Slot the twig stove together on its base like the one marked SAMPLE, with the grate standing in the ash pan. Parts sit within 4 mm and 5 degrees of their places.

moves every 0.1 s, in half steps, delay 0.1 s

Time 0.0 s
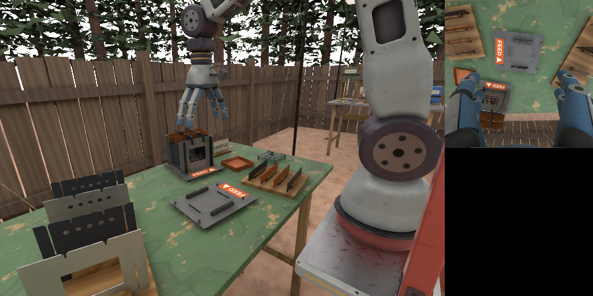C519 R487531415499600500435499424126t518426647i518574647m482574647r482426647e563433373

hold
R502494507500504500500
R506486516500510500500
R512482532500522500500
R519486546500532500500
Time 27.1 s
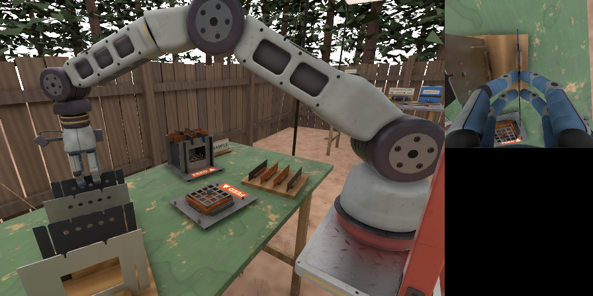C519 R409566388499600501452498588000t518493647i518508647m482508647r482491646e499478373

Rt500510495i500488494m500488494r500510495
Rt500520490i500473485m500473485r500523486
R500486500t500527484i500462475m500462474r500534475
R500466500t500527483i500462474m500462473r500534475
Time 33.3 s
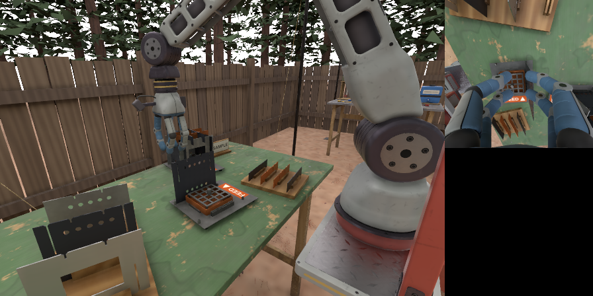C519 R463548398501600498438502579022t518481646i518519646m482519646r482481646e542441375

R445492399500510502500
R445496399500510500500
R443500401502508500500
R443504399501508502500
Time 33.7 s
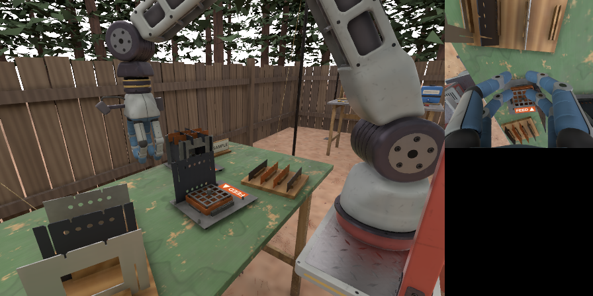C519 R452546378500600499444501583022t518481646i518519646m482519646r482481646e536443368

R445508399501508502500
R445512401501510502500
R446522404501508502500
R449532409501508502500
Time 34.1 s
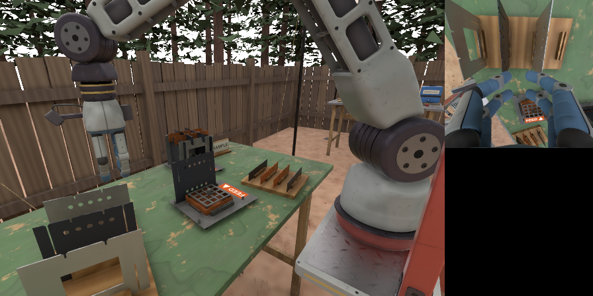C519 R440548358499600501449499586022t518481646i518519646m482519646r482481646e528447359

R460540424500506502500
R473542452
R488534476500502500500
R496518493
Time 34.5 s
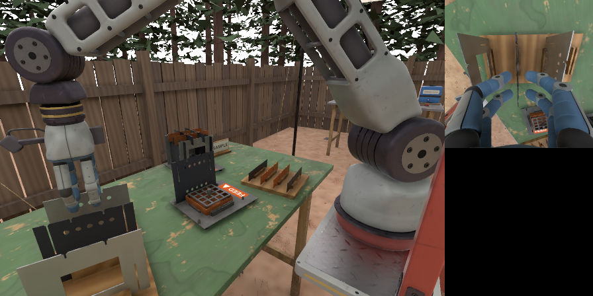C519 R433556344499600502452498588022t518481646i518519646m482519646r482481646e519454352

hold
hold
hold
R500508500
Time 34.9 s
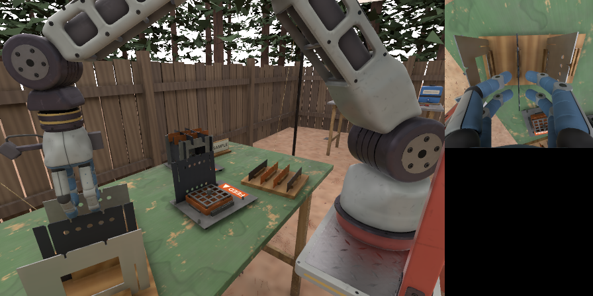C519 R433557344499600502452498588022t518481646i518519646m482519646r482481646e518455352

R500520500
R500536500
R500542500t500501500i500499500m500499500r500501500
R500536500t500504500i500496500m500496500r500504500
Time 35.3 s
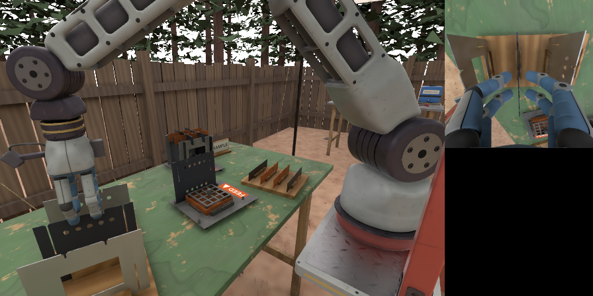C519 R433562344499600502452498588022t518481646i518519646m482519646r482481646e517456352

R500522500
R500510500t500504500m500496500r500504500
Rt500504500i500496500m500496500r500505500
R500500500t500504500i500496500m500496500
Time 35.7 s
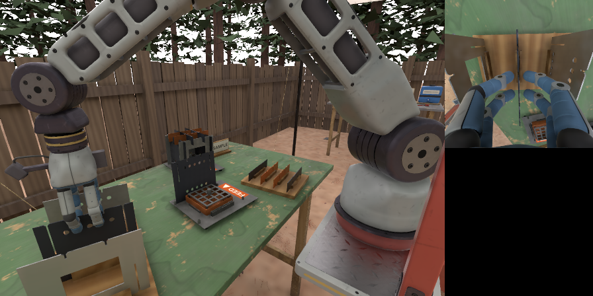C519 R433566344499600502452498588014t518485646i518515646m482515646r482485646e515458351

Rt500504500m500496500r500505500
Rt500504500i500496500m500496500r500505500
Rt500504500i500496500m500496500r500505500
Rt500504500m500496500r500505500
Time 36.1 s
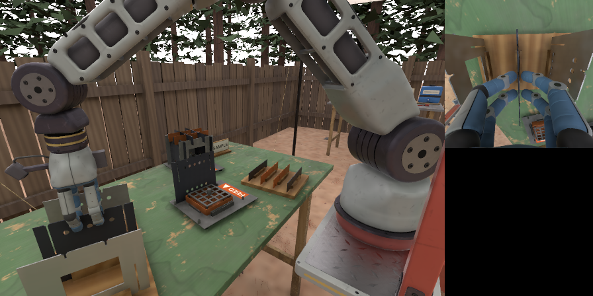C519 R433566344499600502452498588005t518490646i518511646m482511646r482491647e515458351

Rt500504500i500496500m500496500r500505500
Rt500504500i500496500m500496500
Rt500504498i500494497m500493497r500507496
R500498500t500513492i500479488m500479488r500522487
R500482500t500522486i500467478m500466478r500533477
R500460500t500525484i500465476m500464475r500536474
